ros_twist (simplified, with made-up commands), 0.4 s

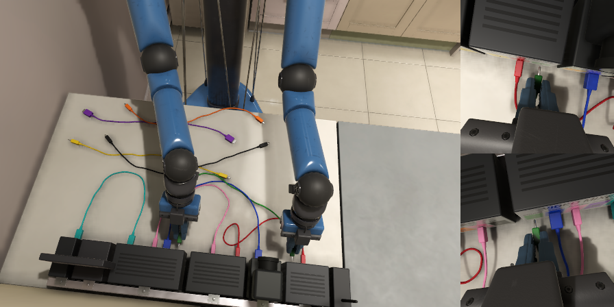R 719 -20 51, 53 0 -85, 0 -100 0, 10. L 721 280 52, 42 1 -91, 2 -100 0, 10. Base. Camera 847 99 888, -41 -2 -91, -11 99 3

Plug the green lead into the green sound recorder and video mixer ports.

right_twist: {linear: {x: 0.001, y: 0.002, z: -0.024}, angular: {x: 0.01, y: -0.02, z: 0.02}}
right_gripper: {position: 0.000}
left_twist: {linear: {x: 0.002, y: -0.002, z: -0.023}, angular: {x: 0.00, y: 0.00, z: 0.00}}
left_gripper: {position: 0.000}
cmd_vel: {linear: {x: 0.000, y: 0.000}, angular: {z: 0.000}}
